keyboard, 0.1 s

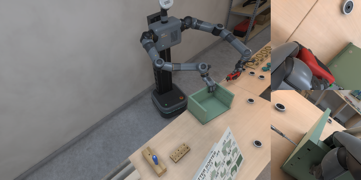R 441 1069 963, 1 100 -1, 44 -1 -90, 9, tips 16 35 123, 25 61 124, 6 61 124, -14 61 121. L 657 1055 1074, -88 0 -47, -9 -98 16, 35, tips 26 -22 123, 26 -73 125, 6 -73 124, -14 -66 121. Base. Camera 1187, -14 69 71, 98 20 0

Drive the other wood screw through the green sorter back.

R> x9 L> a2 x15
